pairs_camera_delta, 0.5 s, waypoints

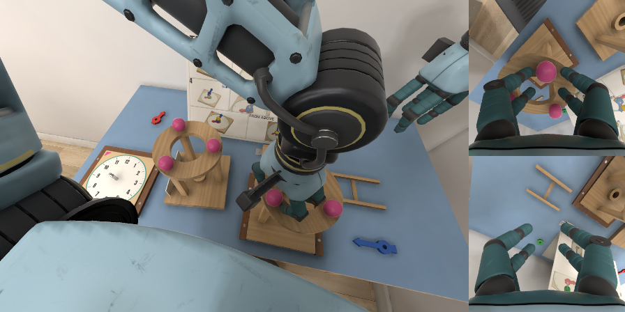R 344 -80 363, 0 52 85, -94 29 -18, 40, tips 18 -29 131, 19 28 131, -19 27 130, -19 -28 131. L 86 62 329, 7 48 87, -61 -67 42, 39, tips 19 27 131, 19 -28 131, -19 -27 131, -19 27 131. Head 21 58. Camera 517, 0 -53 -85

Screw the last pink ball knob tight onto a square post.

R: position x=+0 y=+0 z=+0 rotation rx=+0.0 ry=+0.1 rz=+0.0 thumb thumb_x=+0 thumb_y=+0 thumb_z=+0 index index_x=+0 index_y=+0 index_z=+0 middle middle_x=+0 middle_y=+0 middle_z=+0 ring ring_x=+0 ring_y=+0 ring_z=+0 | L: position x=+0 y=+1 z=+0 rotation rx=+0.0 ry=+0.0 rz=+0.1 grip=-29 thumb thumb_x=+0 thumb_y=-13 thumb_z=+0 index index_x=+0 index_y=+12 index_z=+0 middle middle_x=+0 middle_y=+12 middle_z=+0 ring ring_x=+0 ring_y=-12 ring_z=+0
